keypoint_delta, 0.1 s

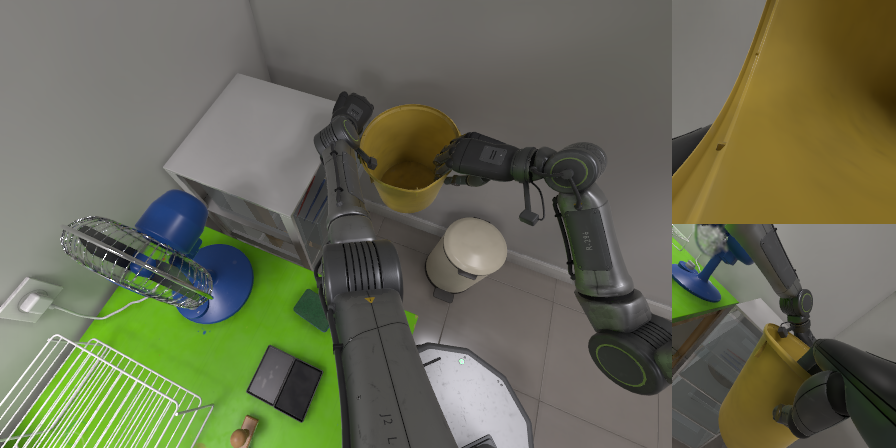R 225 601 390, -21 93 30, -87 -32 38, 0, tips 15 44 148, 26 63 149, 5 60 148, -15 61 145, -33 70 130. L 17 660 608, -19 86 47, -53 32 -79, 9, tips 18 -37 147, 18 -74 149, 8 -53 74, -12 -51 67, -26 -50 61. Camera 1542, -4 91 42, 100 4 0

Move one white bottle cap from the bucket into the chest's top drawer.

R503499499493498502493496502t498533485i498484492m500499499r500497499l500496499 L500502497506495511497500497t500499500i500502499m500500501r500500500l501500501
